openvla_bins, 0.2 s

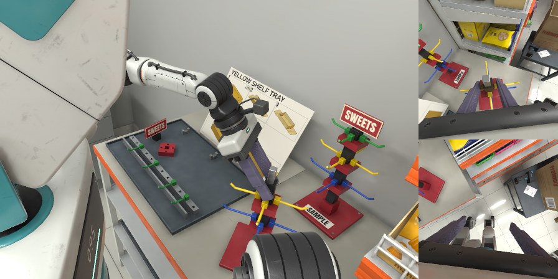R 53 316 400, -4 81 58, -1 58 -81, 128. L 139 110 733, 50 81 30, -39 52 -76, 46. Base. Camera 763, 4 -81 -58

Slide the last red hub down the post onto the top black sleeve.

128 128 128 128 128 128 255 128 128 128 128 128 128 91 128 128 128
